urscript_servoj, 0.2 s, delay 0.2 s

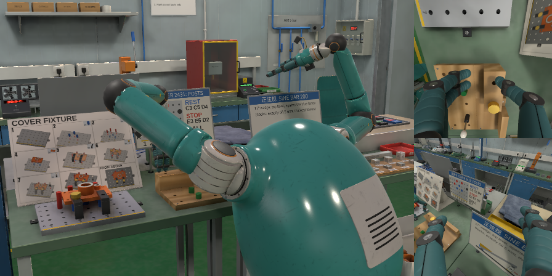R joints 31 89 70 113 96 -96 102, 405 -424 403, 88 21 -42, 28 -96 11, 126, tips 0 -75 146, 12 74 147, -12 74 147. L joints 142 47 -102 85 -60 80 38, 534 49 112, 0 0 -100, 92 -39 -1, 43, tips 0 30 145, 12 -29 147, -12 -30 147. Torso joints 378. Base. Camera -642 956 547, 70 -67 -23, -70 -72 -1
servoj([0.5484, 1.5532, 1.2239, 1.9735, 1.6696, -1.6841, 1.7885]) # right
rq_move(0) # right
set_thumb([0.000, -0.075, 0.146]) # right
set_index([0.012, 0.074, 0.147]) # right
set_middle([-0.012, 0.074, 0.147]) # right
servoj([2.4755, 0.8214, -1.7754, 1.4868, -1.0529, 1.4007, 0.6663]) # left
rq_move(168) # left
set_thumb([0.000, 0.030, 0.145]) # left
set_index([0.012, -0.029, 0.147]) # left
set_middle([-0.012, -0.030, 0.147]) # left
set_torso([0.378])
set_base([0.000, 0.000, 0.0000])

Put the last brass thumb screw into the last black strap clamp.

servoj([0.5490, 1.5541, 1.2241, 1.9733, 1.6706, -1.6838, 1.7890]) # right
servoj([2.5313, 0.6078, -1.8268, 1.3257, -0.9576, 1.3683, 1.3123]) # left
set_thumb([0.000, 0.031, 0.145]) # left
set_index([0.012, -0.030, 0.147]) # left
